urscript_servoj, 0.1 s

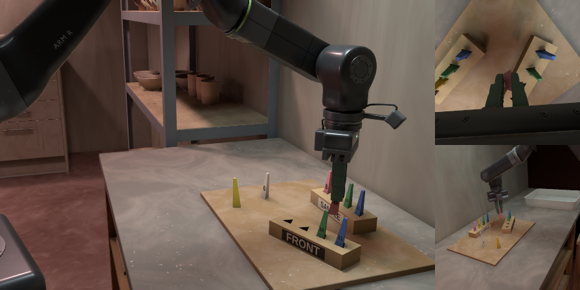R joints 12 58 58 -1 64 47, 670 -199 110, -2 -2 -100, -85 -53 3, 11. Torso joints 487. Base. Camera 37 -722 427, 55 79 -28, 82 -57 0
servoj([0.2042, 1.0139, 1.0173, -0.0260, 1.1252, 0.8216])
rq_move(230)
set_torso([0.487])
set_base([0.000, 0.000, 0.0000])

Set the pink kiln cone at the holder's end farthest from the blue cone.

servoj([0.1576, 0.9398, 1.1713, -0.0151, 1.0575, 1.1747])
rq_move(235)
